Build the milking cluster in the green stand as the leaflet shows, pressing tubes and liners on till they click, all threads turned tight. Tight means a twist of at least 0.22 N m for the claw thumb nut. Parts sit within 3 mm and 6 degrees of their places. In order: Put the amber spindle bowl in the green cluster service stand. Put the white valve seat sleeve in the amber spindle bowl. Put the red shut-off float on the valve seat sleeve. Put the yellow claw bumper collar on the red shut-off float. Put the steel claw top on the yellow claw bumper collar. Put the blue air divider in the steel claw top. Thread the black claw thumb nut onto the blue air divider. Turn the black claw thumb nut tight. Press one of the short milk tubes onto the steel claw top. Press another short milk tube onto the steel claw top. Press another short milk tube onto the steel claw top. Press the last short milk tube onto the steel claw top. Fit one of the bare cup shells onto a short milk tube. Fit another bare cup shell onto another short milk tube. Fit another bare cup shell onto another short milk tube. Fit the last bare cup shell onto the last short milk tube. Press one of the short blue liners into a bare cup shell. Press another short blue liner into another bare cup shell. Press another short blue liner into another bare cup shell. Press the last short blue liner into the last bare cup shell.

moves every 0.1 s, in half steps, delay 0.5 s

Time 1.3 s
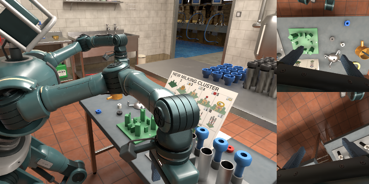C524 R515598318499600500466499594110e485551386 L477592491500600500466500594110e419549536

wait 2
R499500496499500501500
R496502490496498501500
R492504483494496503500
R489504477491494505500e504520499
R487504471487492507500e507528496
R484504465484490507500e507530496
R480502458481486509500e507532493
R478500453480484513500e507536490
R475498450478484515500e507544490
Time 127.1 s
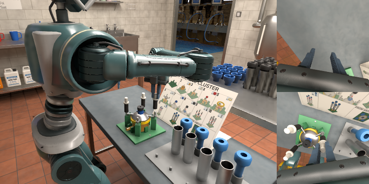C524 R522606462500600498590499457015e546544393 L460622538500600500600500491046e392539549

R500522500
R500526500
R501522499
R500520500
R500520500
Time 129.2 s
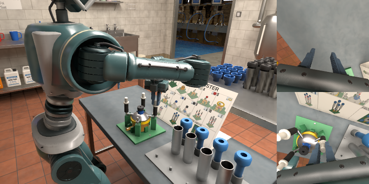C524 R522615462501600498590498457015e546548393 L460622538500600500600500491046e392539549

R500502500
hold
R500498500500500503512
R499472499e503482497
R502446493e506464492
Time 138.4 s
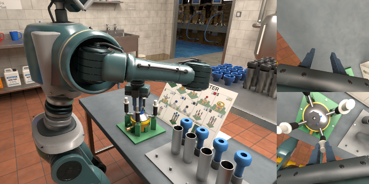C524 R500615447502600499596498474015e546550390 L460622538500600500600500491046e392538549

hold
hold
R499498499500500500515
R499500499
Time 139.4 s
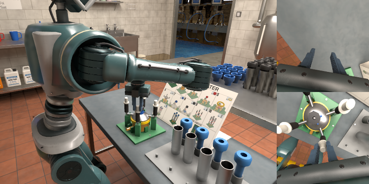C524 R499615447501600499596499474030e546550390 L460622538500600500600500491046e392538549

R577474447500492500500e508470403
R583490445500492500500
R585498442499492501500
R585502442500492500500
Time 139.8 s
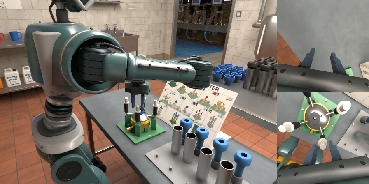C524 R500608446501600499597499474043e547545387 L460622538500600500600500491046e392538549

R585508442500492500500
R584516443500492500500
R580528448499490499500
R571538453499490499500
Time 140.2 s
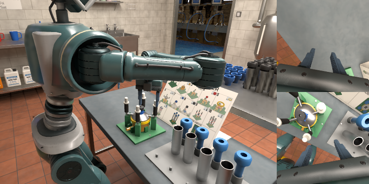C524 R516603436501600499598499479065e547541366 L460622538500600500600500491046e392538549

R546542468500492500500
R523538484
R507524496499498499500
hold
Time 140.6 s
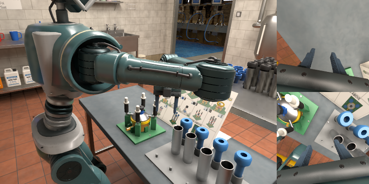C524 R534605423500600499599500485065e543542349 L460622538500600500600500491046e392538549

hold
hold
hold
R501516501501500501490
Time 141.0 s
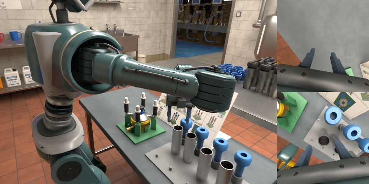C524 R542614417499600498599500490065e541544345 L460622538500600500600500491046e392538549

R503532500e501504504
R501546499500500500500
R500548500
R500544500
R500534500
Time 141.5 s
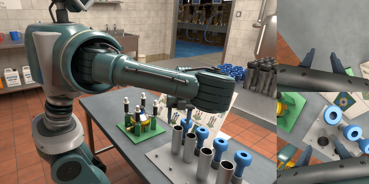C524 R542614418500600498600500490065e541544345 L460622538500600500600500491046e392538549

R500522500
R500514500501500499460
R500506500501500499460
R500504500500500500460
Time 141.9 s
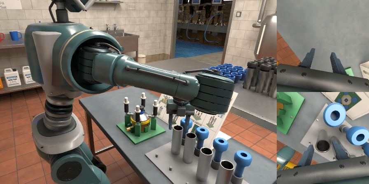C524 R542624417499600498600500491055e541547347 L460622538500600500600500491046e392538549

R500502500500500500460
R500502500500500500490
R500502500500500500490
R500498500500500500490
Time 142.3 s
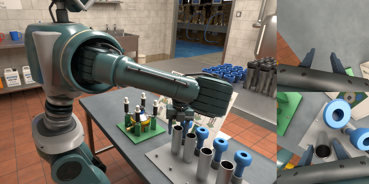C524 R542628417500600499600500491047e541548347 L460622538500600500600500491046e392538549

R499476501
R497450506
R487424518
R472412532
R459412547e517470539
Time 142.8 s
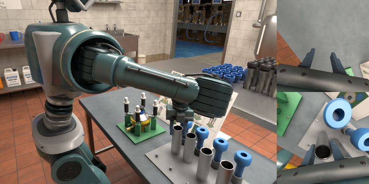C524 R542628417500600499600500491042e541548347 L460622538500600500600500491046e392538549

R449424556e521474554
R441436563e522478570
R438444569e520480583
R438450571e518478590
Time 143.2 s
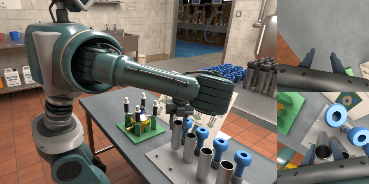C524 R541619419500600499600500490042e541546347 L460622538500600500600500491046e392538549

R437454573
R439456576
R443454580
R448454584
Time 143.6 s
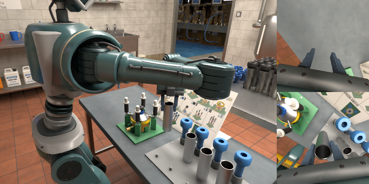C524 R530602432501600498600499490042e547539362 L460622538500600500600500491046e392538549

R455454586
R466454589
R477456593
R487462597
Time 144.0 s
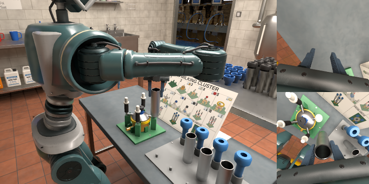C524 R517592448501600498600499490042e548535383 L460622538499600500600500491046e392538549

R492470595
R496490572500500500500
R498508545
R501512521
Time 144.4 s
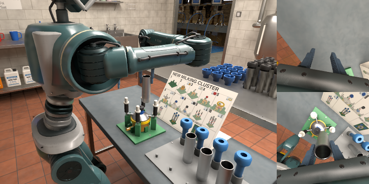C524 R509583466501600498600499490042e543530404 L460622538500600500600500491046e392538549

hold
hold
hold
hold
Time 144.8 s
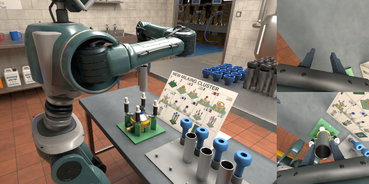C524 R507578484501600498600499490042e537529417 L460622538500600500600500491046e392538549

R501510499
R503522497501500501500
R501526499
R500524500
R500522500
